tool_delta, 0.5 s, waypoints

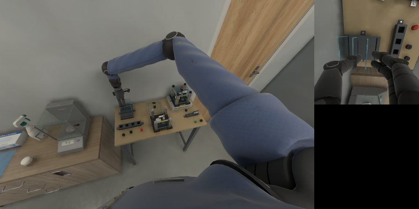R -301 708 635, 1 100 1, 25 1 -97, 25, tips 0 -25 177, 15 23 178, -15 23 178. Base. Head -14 48. Camera 857, 0 75 66, 100 0 0

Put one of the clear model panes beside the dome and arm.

R500500531500500500481t500510500i500491500m500490500 B500500500 E500500
